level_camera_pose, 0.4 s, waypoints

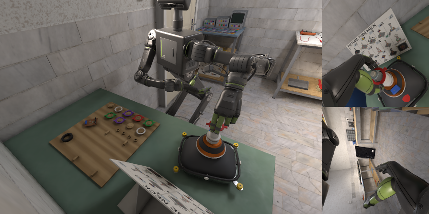R 261 476 863, 80 -34 50, 59 59 -55, 96, tips 15 -12 123, 21 106 124, 4 106 125, -13 107 122, -28 104 102. L 196 401 395, -1 100 -2, 50 2 87, 50, tips 16 -12 125, 24 -78 126, 6 -77 125, -10 -42 59, -22 -41 53. Base. Camera 650, -2 62 78, 100 3 0
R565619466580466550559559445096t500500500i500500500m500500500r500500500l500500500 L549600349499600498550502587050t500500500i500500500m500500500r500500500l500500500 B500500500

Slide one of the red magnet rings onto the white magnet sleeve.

L549602348499600498550502587036t500493499i500503499m500504499
